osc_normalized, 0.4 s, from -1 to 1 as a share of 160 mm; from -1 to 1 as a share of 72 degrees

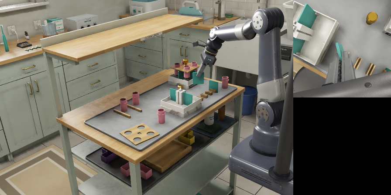R 509 -111 154, 31 28 -91, 68 -73 1, 3. Base. Camera -414 1158 761, 65 -63 -42, -71 -70 -5

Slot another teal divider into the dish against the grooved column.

[0.011, 0.206, 0.109, -0.005, 0.005, 0.215, 1.00, 0.000, 0.000, 0.000]
